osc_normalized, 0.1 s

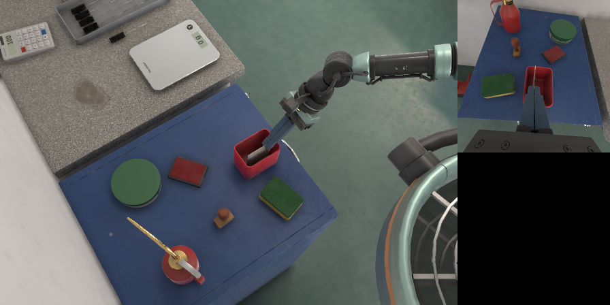R 527 172 115, 3 59 -81, 100 -1 3, 0. Camera 235 485 1020, 33 -22 -92, -55 -83 0

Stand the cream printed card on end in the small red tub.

[-0.001, -0.001, -0.028, 0.000, 0.000, 0.000, 1.00]
